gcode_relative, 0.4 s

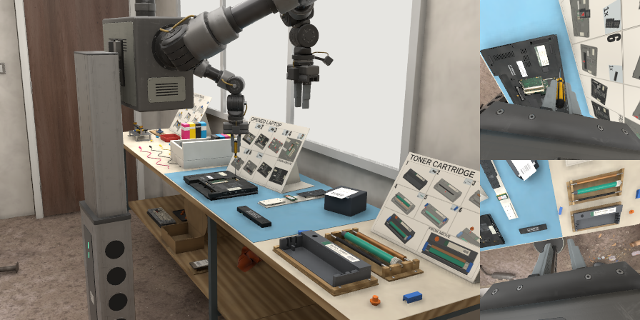R 448 -291 1242, 0 0 -100, -1 -100 0, 30. L 566 365 953, 0 0 -100, 90 -44 0, 14. Base. Camera -498 -1609 1457, 47 85 -24, 88 -48 0

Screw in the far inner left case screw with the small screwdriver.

T2 G91 G1 X-1.5 Y0.3 Z-1.0 A0.1 B-0.3 C-27.3 S0.0
